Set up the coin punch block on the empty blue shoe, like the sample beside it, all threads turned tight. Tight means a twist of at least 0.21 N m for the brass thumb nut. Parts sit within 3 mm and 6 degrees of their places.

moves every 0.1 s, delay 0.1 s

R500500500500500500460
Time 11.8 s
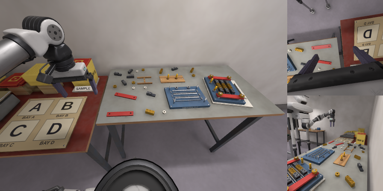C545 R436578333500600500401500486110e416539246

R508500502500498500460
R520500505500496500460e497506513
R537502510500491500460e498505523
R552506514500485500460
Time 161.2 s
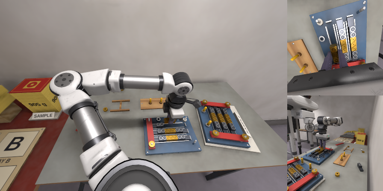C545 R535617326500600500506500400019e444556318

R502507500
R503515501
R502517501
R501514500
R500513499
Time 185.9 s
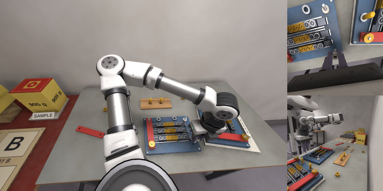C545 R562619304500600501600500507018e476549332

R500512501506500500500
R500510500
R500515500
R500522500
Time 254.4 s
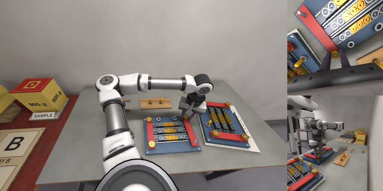C545 R559624335500600500410500544027e467570334

R500500502501562501500
R500500501501558500510e500507500
R500500501501538500507
R500500501501516500500
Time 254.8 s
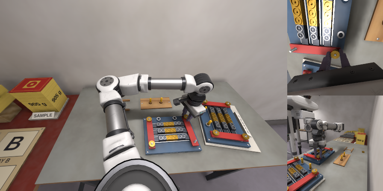C545 R559623335501600500471500596027e468570334

hold
R500500500500496500500
R500500500500476500500
R500500501500453500500
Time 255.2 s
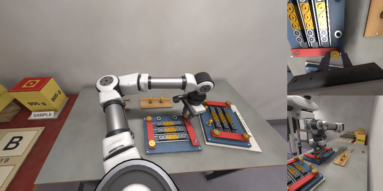C545 R559622335500600500472500596034e468571334

R499500500500440500500e500496500
R499500500500437500500
R500501500500437500500
R500501500499437500500
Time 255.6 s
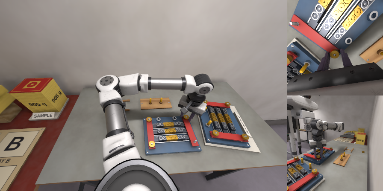C545 R559624335500600501406499535034e468570334

R501500500499437499500
R500500500500437499500
R500500500500437500500e500496500
R500499499500437500500
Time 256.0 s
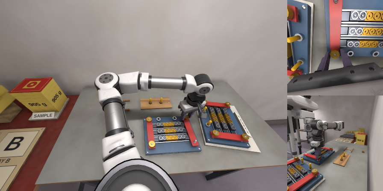C545 R559625335500600500413500450034e468567334

R500500500500437499500
R500500500500437499500
R500500500499437500500
R500500500499437500500
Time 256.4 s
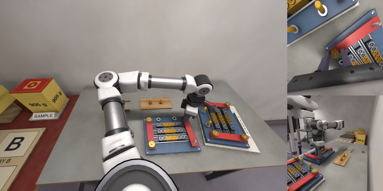C545 R559625335500600500473500404034e467566333

R500500500500437500500
R500500500500437500500
R500500499500437500500
R500500500500437500500e499492498
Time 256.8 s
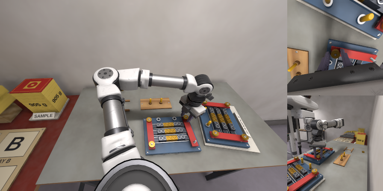C545 R559625335500600500566500425034e468560333

R500500500500437500500
R500500500500437499500
R500500500500437500500
R500500500500437500500e501489498
